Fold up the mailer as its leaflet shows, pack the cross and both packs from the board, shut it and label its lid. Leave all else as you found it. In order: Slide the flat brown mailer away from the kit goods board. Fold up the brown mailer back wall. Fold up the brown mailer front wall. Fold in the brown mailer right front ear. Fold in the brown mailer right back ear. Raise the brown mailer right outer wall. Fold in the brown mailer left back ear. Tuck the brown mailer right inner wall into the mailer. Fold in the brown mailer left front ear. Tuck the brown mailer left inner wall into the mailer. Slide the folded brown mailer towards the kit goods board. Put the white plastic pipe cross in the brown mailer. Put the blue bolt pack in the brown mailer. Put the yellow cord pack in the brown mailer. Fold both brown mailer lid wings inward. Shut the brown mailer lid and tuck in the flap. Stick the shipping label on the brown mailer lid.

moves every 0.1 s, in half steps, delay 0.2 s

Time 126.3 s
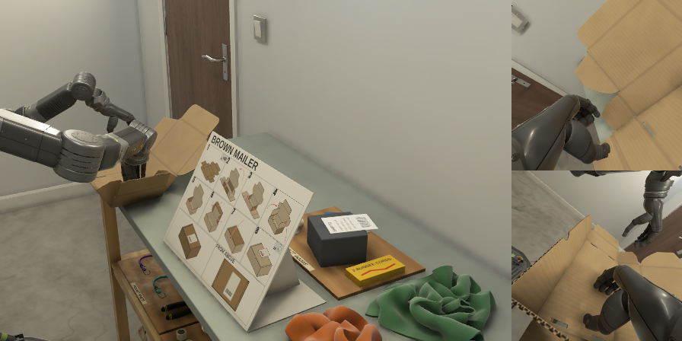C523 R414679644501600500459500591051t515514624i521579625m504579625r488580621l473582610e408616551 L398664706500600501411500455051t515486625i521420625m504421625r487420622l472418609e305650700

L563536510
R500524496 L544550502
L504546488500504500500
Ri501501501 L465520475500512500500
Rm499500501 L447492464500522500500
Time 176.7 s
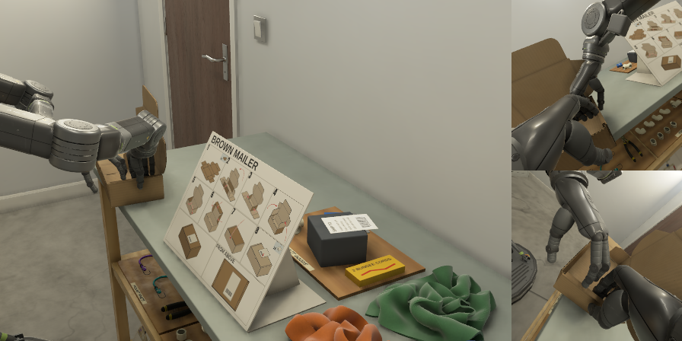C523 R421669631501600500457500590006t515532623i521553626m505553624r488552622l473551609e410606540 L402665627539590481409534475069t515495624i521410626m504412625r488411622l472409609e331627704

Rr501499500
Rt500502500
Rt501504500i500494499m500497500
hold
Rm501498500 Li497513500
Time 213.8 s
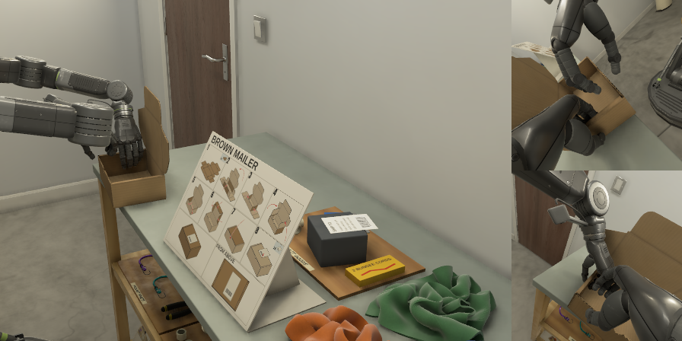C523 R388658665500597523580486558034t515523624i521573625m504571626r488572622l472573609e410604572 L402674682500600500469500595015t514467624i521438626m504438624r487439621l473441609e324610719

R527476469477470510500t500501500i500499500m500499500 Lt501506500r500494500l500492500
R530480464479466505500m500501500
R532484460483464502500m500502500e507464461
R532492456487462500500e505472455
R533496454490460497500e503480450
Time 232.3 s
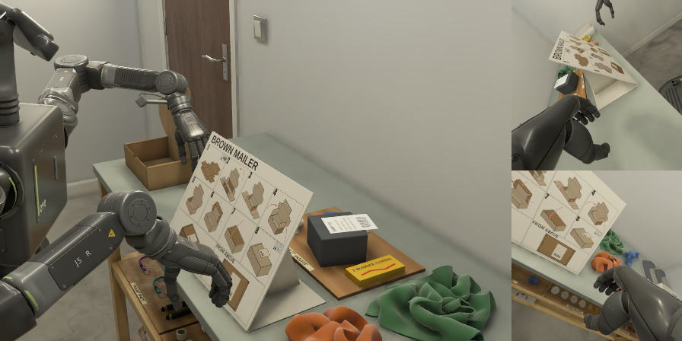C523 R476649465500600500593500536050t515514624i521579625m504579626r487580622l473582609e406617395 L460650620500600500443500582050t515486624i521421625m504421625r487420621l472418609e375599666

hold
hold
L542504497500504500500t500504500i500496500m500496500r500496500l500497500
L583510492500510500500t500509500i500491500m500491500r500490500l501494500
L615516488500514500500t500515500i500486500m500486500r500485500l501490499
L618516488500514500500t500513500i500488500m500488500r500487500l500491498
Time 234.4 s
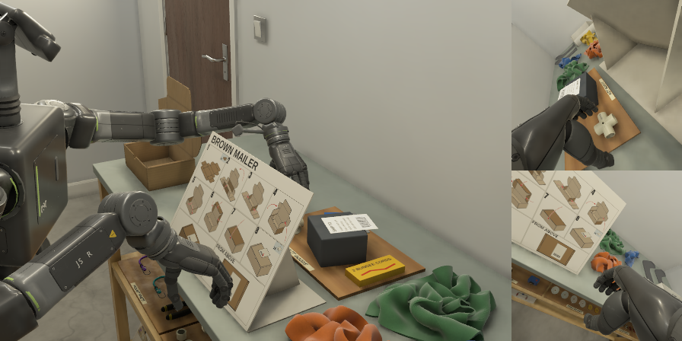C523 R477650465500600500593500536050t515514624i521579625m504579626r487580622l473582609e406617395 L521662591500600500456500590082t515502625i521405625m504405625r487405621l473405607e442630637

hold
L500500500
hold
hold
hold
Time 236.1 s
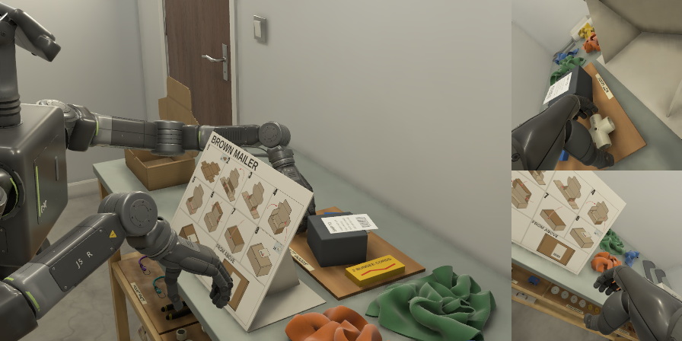C523 R477650465500600500593500536050t515514624i521579625m504579626r487580622l473582609e406617395 L525676585501600500455500589082t515502625i521405625m504405625r487405621l473405607e444636632

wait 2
Lt500496500i500505500m500505500r500505500l500505502
hold
Lt500496500i500505500r500505500l500505502
Lt500496500i500505500m500505500r500505500l500505501
Lt500496500i500505500m500505500r500505500
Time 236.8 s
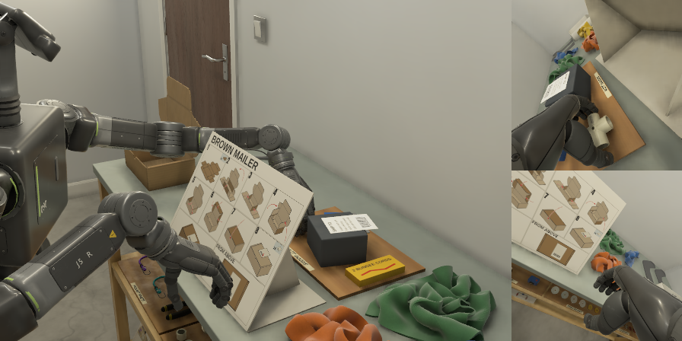C523 R477650465500600500593500536050t515514624i521579625m504579626r487580622l473582609e406617395 L525677585500600500455500589078t515500625i521408625m504407625r487407621l473407608e444637632

Lt500496500i500505500m500505500r500505500l500504500
Lt500496500i500505500m500505500r500505500l500504500
Lt500496500i500505500m500505500r500505500
Lt500496500i500505500m500505500r500505500l500504500
Lt500496500i500505500m500505500r500505500
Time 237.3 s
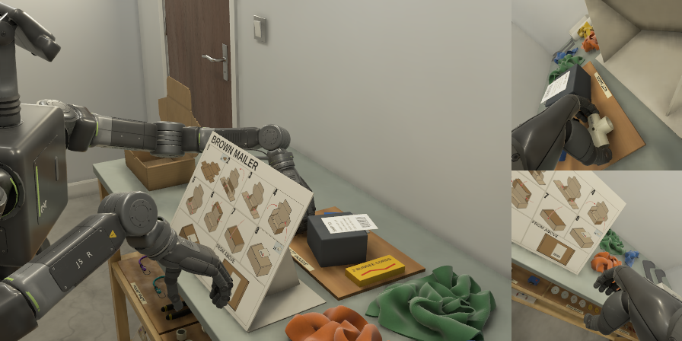C523 R477650465500600500593500536050t515514624i521579625m504579626r487580622l473582609e406617395 L525677584500600500455500589064t515494625i521416625m504415625r487415621l473416609e444637632

Lt500496500i500505500m500505500r500505500l500503500
Lt500501500i500499500m500502500r500505500l499503500
Lt500495500i500502500l499503500
Lt500489499i500505499m500501499
Lt501484499i500508499m500503499
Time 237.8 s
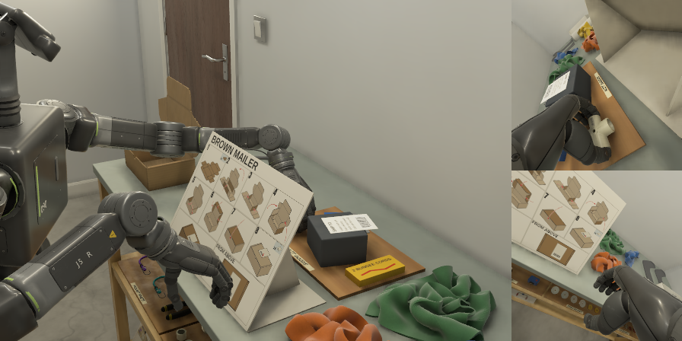C523 R477650465500600500593500536050t515514624i521579625m504579626r487580622l473582609e406617395 L525677584500600500455500589056t515491625i521420625m504421626r488423621l473421610e444637632

hold
Lt501486499i500510499m500507499r500503500l500503500
Li500511499
hold
hold
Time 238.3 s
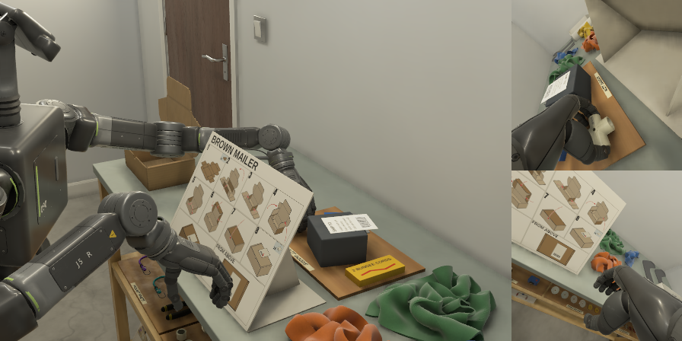C523 R476650465500600500593500536050t515514624i521579625m504579626r487580622l473582609e406617395 L525677585501600500455500589051t515487624i521421625m504420625r488425621l472423610e444637632

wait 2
L497484503
L498458506
L490436523
L477430549500502500500e484466537
L460434574e467466554
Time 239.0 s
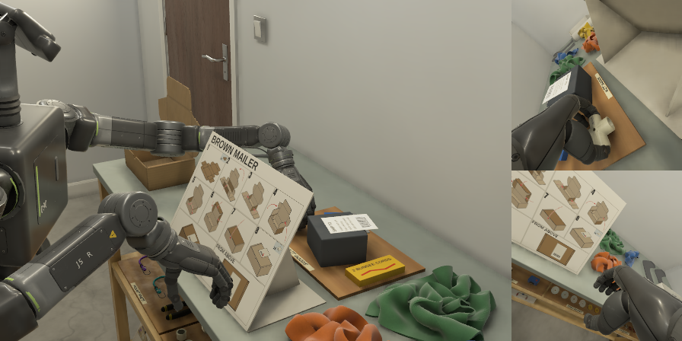C523 R477650465500600500593500536050t515514624i521579625m504579626r487580622l473582609e406617395 L525674585500600500455500589050t515487624i520422625m504421625r488427621l472425610e444636632

L448442585
L437450586500498500500
L425458581500494500500
L415462575499488502500
L408468564499484502500
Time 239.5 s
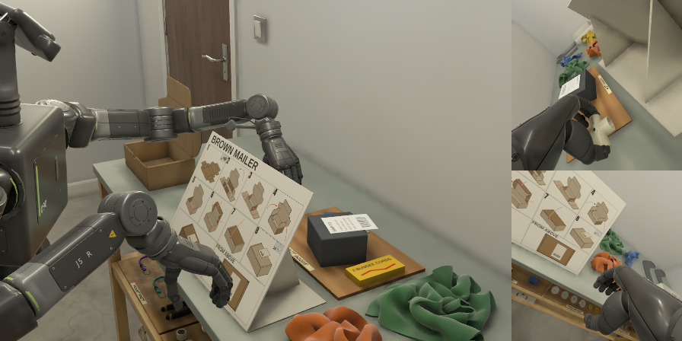C523 R476650465500600500593500536050t515514624i521579625m504579626r487580622l473582609e406617395 L516660600501600500455500589050t515487624i520422625m504421625r488427621l472425610e435629644

L401472554499482502500
L395476542500478500500
L390480533500474500500
L385484523500470503500
L381486519499468502500
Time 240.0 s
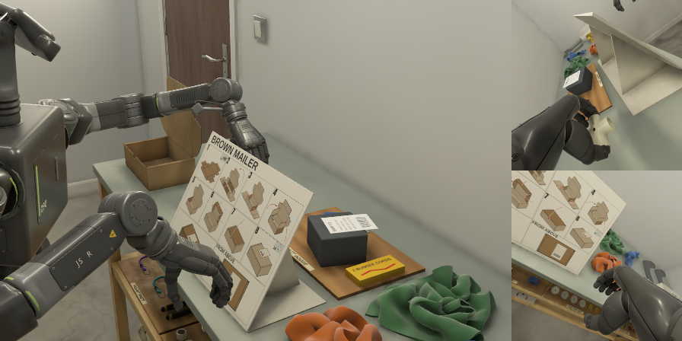C523 R476650465500600500593500536050t515514624i521579625m504579626r487580622l473582609e406617395 L494653615501600500444501583050t515487624i520422625m504421625r488427621l472425610e411623660

L379488518499468502500
L383488523499468502500e353382493
L390490532499470502500
L398492545499468502500
L405494556500470500500
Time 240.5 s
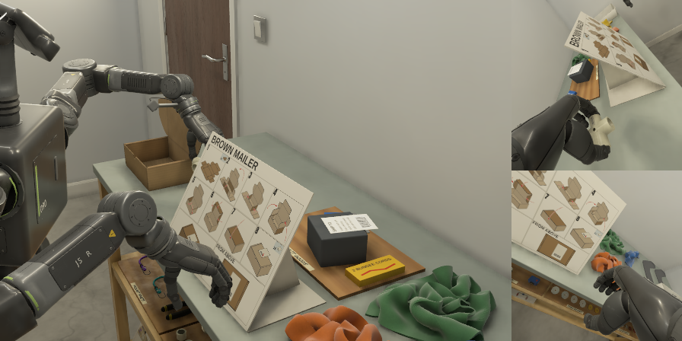C523 R476649465500600500593500536050t515514624i521579625m504579626r487580622l473582609e406617395 L469650620501600500426501568050t515487624i520422625m504421625r488427621l472425610e378599666

L410496565500470500500
L416498573500472500500
L423500581500472503500
L427502588500472503500
L432504597500472503500
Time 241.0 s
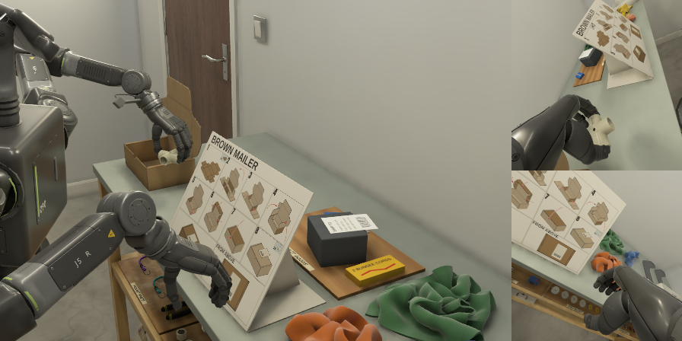C523 R476649465500600500593500536050t515514624i521579625m504579626r487580622l473582609e406618395 L443649634502600500411501545050t515487624i520422625m504421625r488427621l472425610e348583654

L441506600500472500500
L450508605502472501500
L460510608502472501500
L472512610500474503500
L479514614499474502500
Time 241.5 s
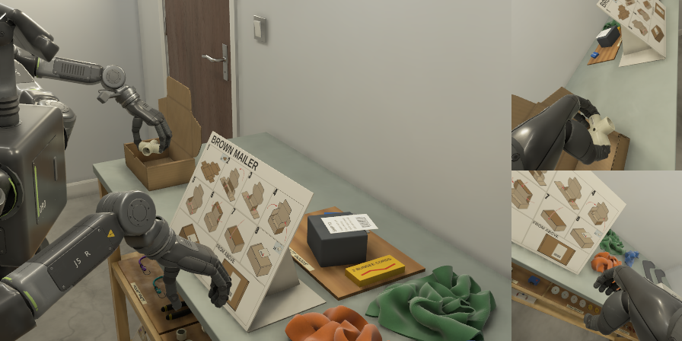C523 R476649465501600500593500536050t515514624i521579625m504579626r487580622l473582609e406618395 L428650654501600500403501525050t515487624i520422625m504421625r488427621l472425610e332584644

L488518616502474501500
L490518616502472501500
R501500498 L494516593502478501500
L498506551
hold
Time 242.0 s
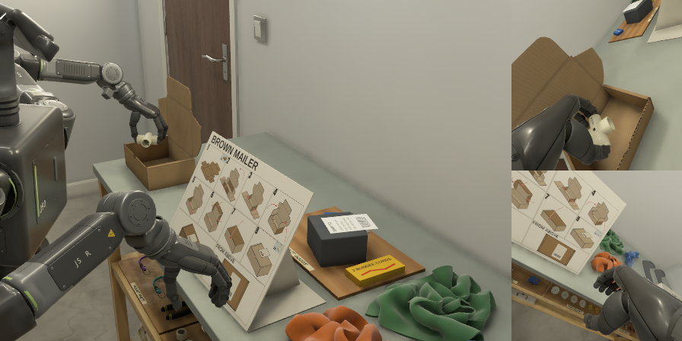C523 R476649465501600500593500536050t515514624i521579625m504579626r487580622l473582609e406618395 L422654683500600499400500501050t515486624i520422625m504421625r488427621l472425610e334589647

L503496500
hold
L504504498
L504536501
L506572502e510520513
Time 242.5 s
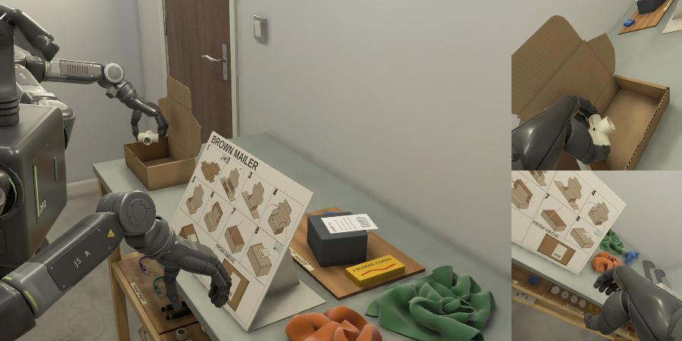C523 R476649465501600500593500536050t515514624i521579625m504579626r487580622l473582609e406618395 L421655690500600500400500496050t515486624i520422625m504421625r488427621l472425610e336590649

L506594502e517528520
L505592504
L504576501
L503558500
L503532497
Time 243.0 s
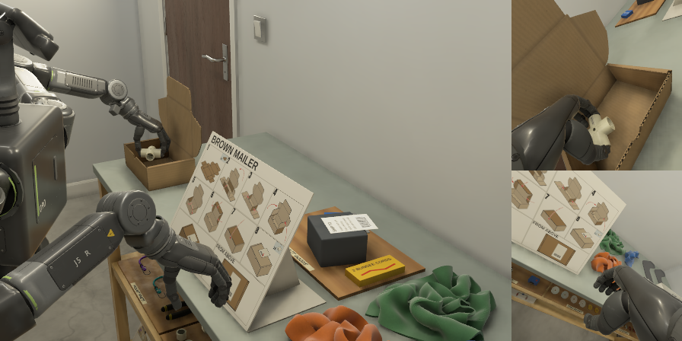C523 R476649465501600500593500536050t515514624i521579625m504579626r487580622l473582609e406617395 L422671691500600499400500496050t515486624i520422625m504421625r488427621l472425610e339595652

L501512498t500488499i501509499m499506499
hold
hold
hold
Lt500494500i501504500m499503500
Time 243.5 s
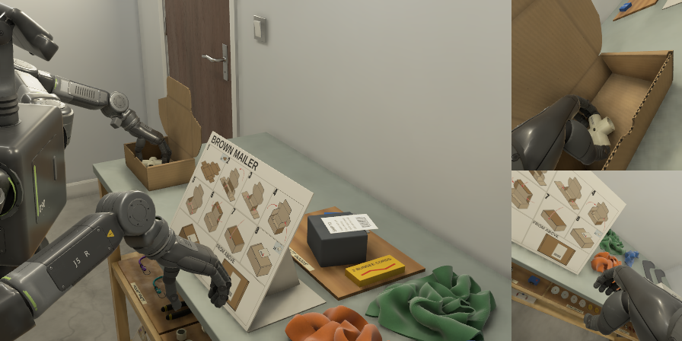C523 R476649465501600500593500536050t515514624i521579625m504579626r487580622l473582609e406617395 L422679691501600500400501496050t515487624i521422625m504421625r488427621l472425610e340598654

Lt500499500i499500500m500501500
Lt500501500i500499500m500499500r500499500l500499500
Lt500501500i500498500m500498500r500498500l500498500
Lt500501500i500498500m500498500r500497500l500497500
Lt500502500i500497500m500497500r500496500l500496500
Lt500508500i500491500m500491500r500487500l500487500
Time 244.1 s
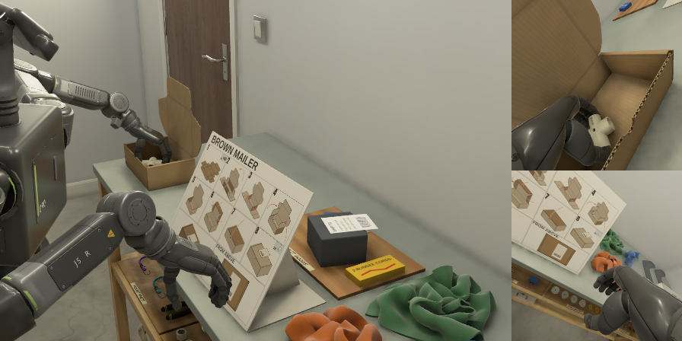C523 R476649465500600500593500536050t515514624i521579625m504579626r487580622l473582609e406617395 L422679691501600500400501496056t515490624i520419625m504419626r488426621l472424610e340598654

Lt501513500i501488500m500488500r500484501l501486499
Lt500509500i501491500m500491500r500485500
Lt500503500l500494498
Lt500499500
hold
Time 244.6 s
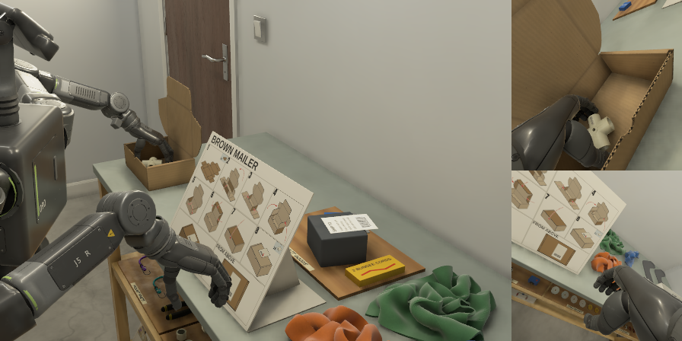C523 R476649465501600500593500536050t515514624i521579625m504579626r487580622l473582609e406617395 L422679691500600500400500496078t515501624i521407625m504407626r487409622l473409609e340598654

hold
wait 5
L501482498
L501456498
L501426496
L499402489
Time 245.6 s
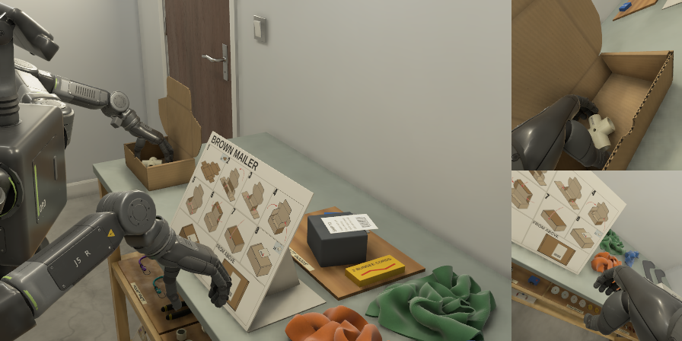C523 R476649465500600500593500536050t515514624i521579625m504579626r487580622l473582609e406617395 L422677691500600500400500496077t515499624i521407625m504407626r487407622l472406607e340598654

L498398475500504500500
L501406453500508500500
L504430427500516500500
L508454402500522500500e475470471
L514472385500526500500
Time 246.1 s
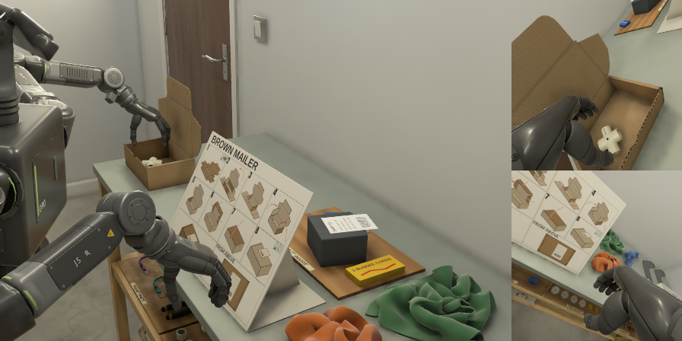C523 R476649465501600500593500536050t515514624i521579625m504579626r487580622l473582609e406617395 L422658687501600500400501499077t515499624i521407625m504407626r487407622l472406607e335590649

L522480379497526500500
L532484383496526502500
L542486386496526502500
L554490391494524500500
L564492394493522502500
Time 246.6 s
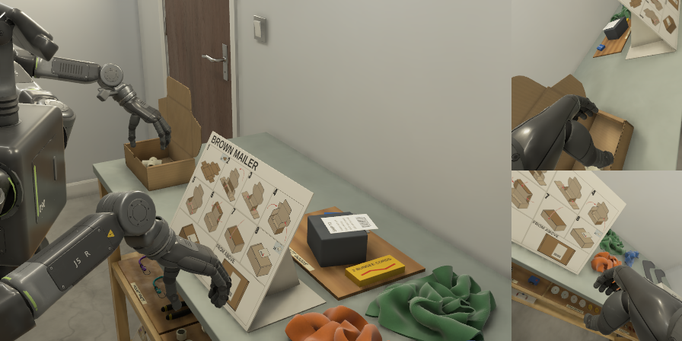C523 R476649465501600500593500536050t515514624i521579625m504579626r487580622l473582609e406617395 L426650659500600499402500520077t515499624i521407625m504407626r487407622l472406607e332584644

L573496399493522502500
L579496405493522502500
L584498411493522502500
L589498418493522502500
L597500427493522502500
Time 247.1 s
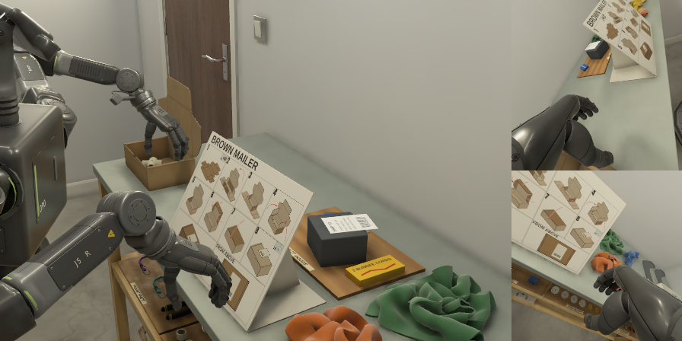C523 R476649465500600500593500536050t515514624i521579625m504579626r487580622l473582609e406617395 L442649635498600495407500538077t515499624i521407625m504407626r487407622l472406607e345583652

L602500440493520502500
L608502448493520502500
L613504457495520503500
L619504463495520503500
L621506469495516503500
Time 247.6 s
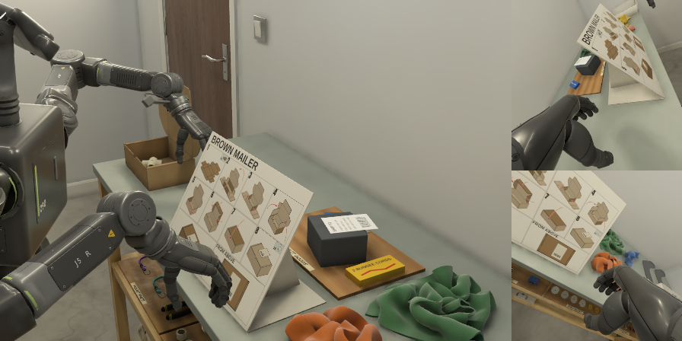C523 R476649465501600500593500536050t515514624i521579625m504579626r487580622l473582609e406617395 L465649619494599490416500554077t515499624i521407625m504407626r487407622l472406607e373595665

L623506471493510502500
L623508471495502503500
L621510472496496502500
L620512474496488502500
L620514477494478500500
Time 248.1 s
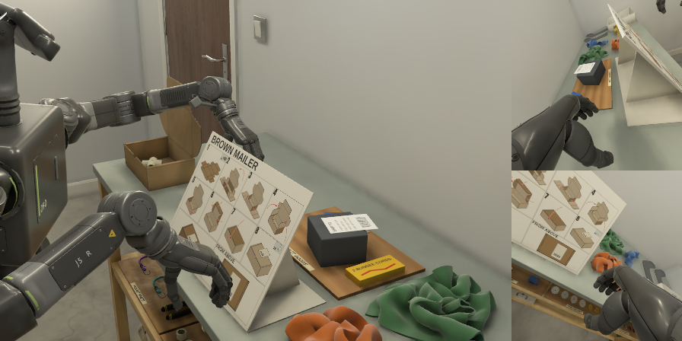C523 R476650465500600500593500536050t515514624i521579625m504579626r487580622l473582609e406617395 L491651613490598486421500561077t515499624i521407625m504407626r487407622l472406607e408623661

L620516479494468500500
L621518482496462502500
L621518482496460502500
L616516478497460500500e574492435
L607518473498464499500e567488434
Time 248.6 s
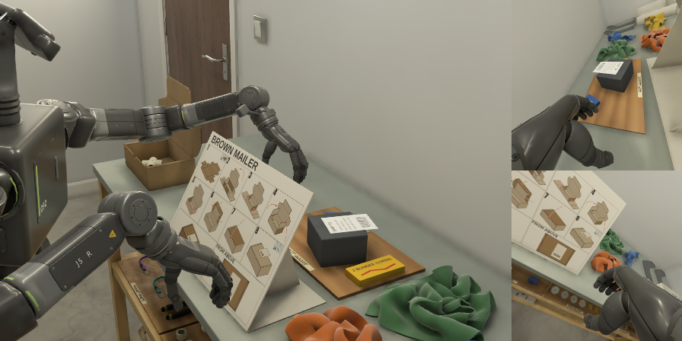C523 R476650465500600500593500536050t515514624i521579625m504579626r487580622l473582609e406617395 L523655607490597479410500543077t515499624i521407625m504407626r487407622l472406607e432630647

L597518467498468499500
L588520459498470499500
L580522456500472497500
L573522452501476496500
L555516460501482496500
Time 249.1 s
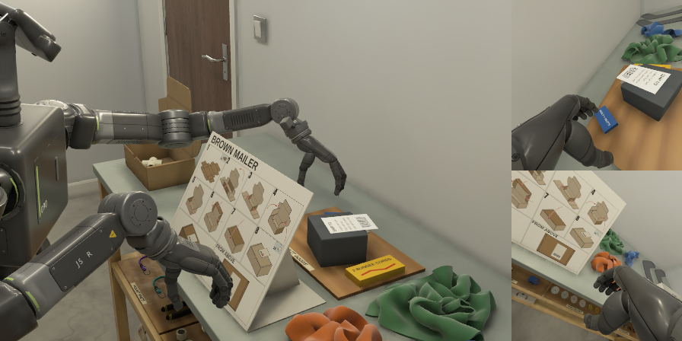C523 R476650465500600500593500536050t515514624i521579625m504579626r487580622l473582609e406617395 L545660600494596474402499519077t515499624i521407625m504407626r487407622l472406607e449628629

L531508476
hold
hold
hold
hold
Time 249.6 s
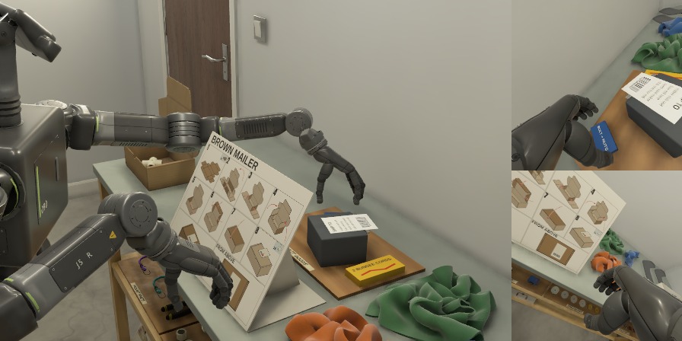C523 R476650464500600500593500536050t515514624i521579625m504579626r487580622l473582609e406617395 L557664592498597474400500507077t515499624i521407625m504407626r487407622l472406607e456626617

hold
L500514503500498500500t500506500i500494500m500494500r500494500l500495498
L500530506500496500500t500507500i500492500m500493500r500492500l500494497
L500544506500496500500
L502544504500496500500r500497500
L500548503
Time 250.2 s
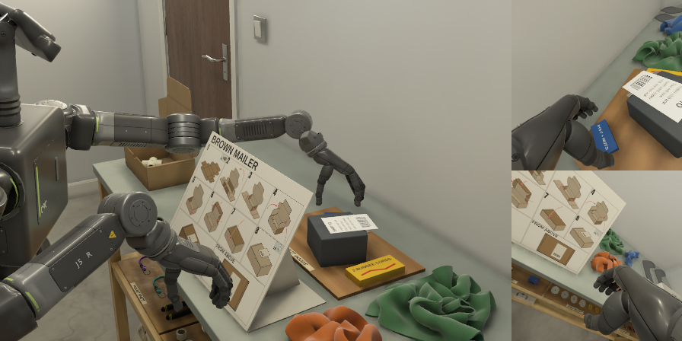C523 R476650465500600500593500536050t515514624i521579625m504579626r487580622l473582609e406617395 L557666592498597474400500506087t515504624i521402626m504402626r487402622l472403606e456628617

L499546502500498500500
L497532500
hold
hold
hold
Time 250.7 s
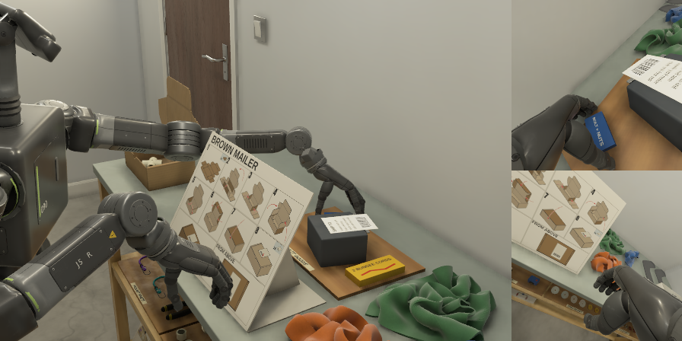C523 R476650465500600500593500536050t515514624i521579625m504579626r487580622l473582609e406617395 L557677593499597474400500504092t515507624i521399625m504400626r487399622l473402606e456632615

Lt500495500i500505500m500504500r500505500l500505502
hold
Lt500495500l500505502
Lt500495500i500504500m500499500r500505500l499506501
Lt500495500i500504500r500505500
Lt500495500i500505500r500505500l499503500
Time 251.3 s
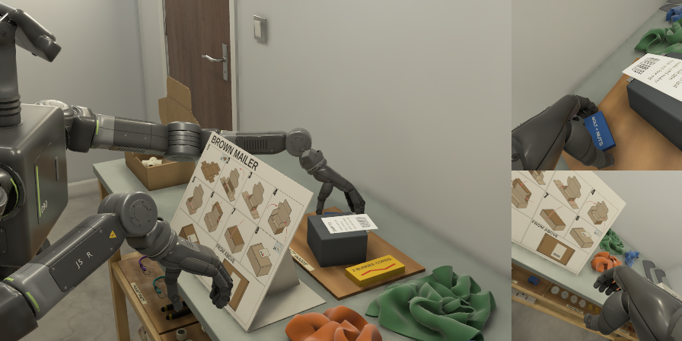C523 R477650465500600500593500536050t515514624i521579625m504579626r487580622l473582609e406617395 L557677593499597474400500504084t515502624i521404626m504401625r487403622l473410609e456632614

Lt500495500i500504500r500505500l499499499
Lt500495500i500504500r500505500l499497498
Lt500496500i500505500r500505500l499497498
Lt500496500r500505500l499493498
Lt500497500i500501500m500501500r500501500l499491498
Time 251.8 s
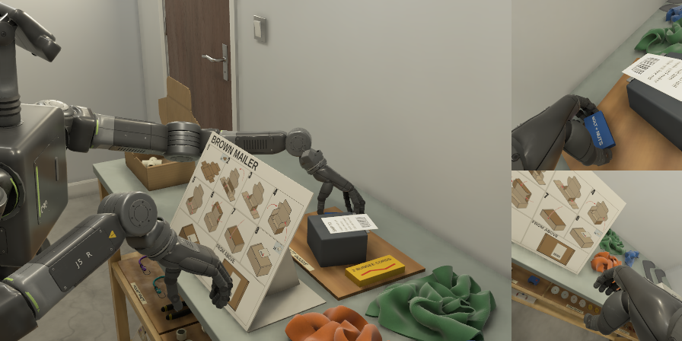C523 R476650465500600500593500536050t515514624i521579625m504579626r487580622l473582609e406617395 L557677593499597474400500504074t515494624i521411625m504400625r487410622l473418611e456632615

Lt500492500i500503500m500502500
Lt501486500i499506500m500504500
Lt501486499i499508500
Lt501486499i500510500m500505500r500503500l500501500
Li500511500m500505500l500502501
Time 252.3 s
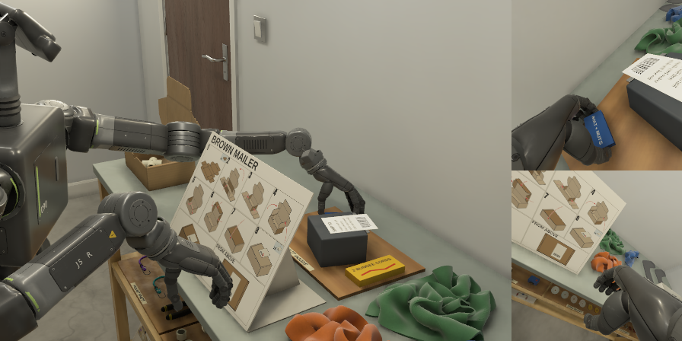C523 R476650465500600500593500536050t515514624i521579625m504579626r487580622l473582609e406617395 L557677593499597474400500504071t515491625i521411625m504401625r487410621l472409609e456632615

Lt500487499
hold
hold
hold
L496484502
L493458505500502500500
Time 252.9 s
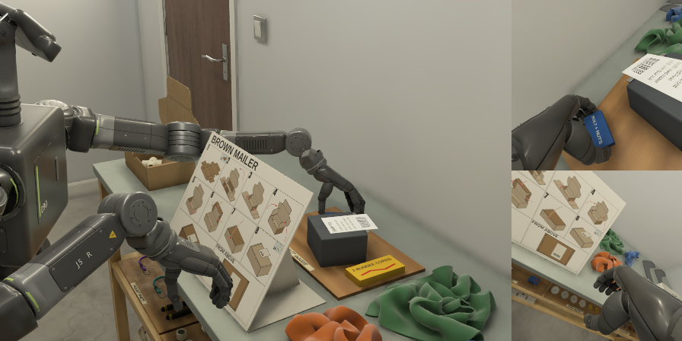C523 R476650465500600500593500536050t515514624i521579625m504579626r487580622l473582609e406617395 L557677593499597474400500504070t515491624i521411625m504402625r487410621l472411609e456632615

L480436514500506500500
L457426532500514500500e475482560
L431434546500522500500e459490581
L418440553500528500500e447494586
L407450547500532500500
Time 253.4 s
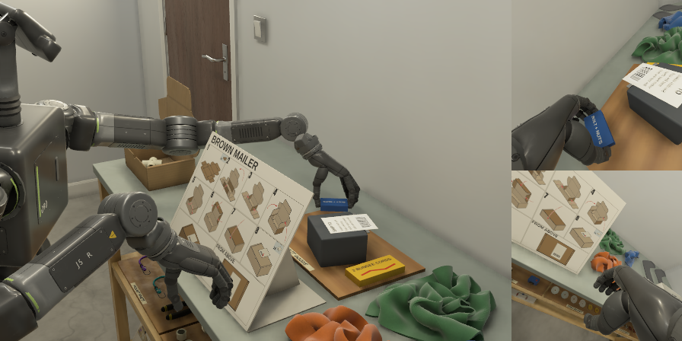C523 R477650464500600500593500536050t515514624i521579625m504579626r487580622l473582609e406617395 L552666597498597475400500510068t515491624i521411625m504406625r487410621l472411609e454630621

L398456539500534500500
L390466530503536500500
L385472523503538500500
L384476519503538500500
L381478519503538500500
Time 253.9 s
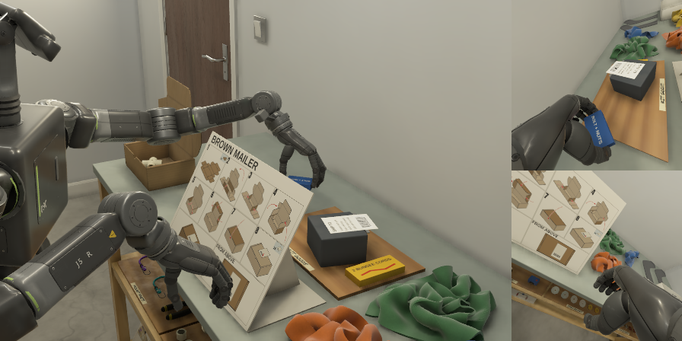C523 R476650465500600500593500536050t515514624i521579625m504579626r487580622l473582609e406617395 L532657606493597477405501532068t515491624i521411625m504406625r487410621l472411609e439630640

L381480519502536501500e421486559
L380482521502530501500
L380482521500520500500
L381484522500512500500
L380486523
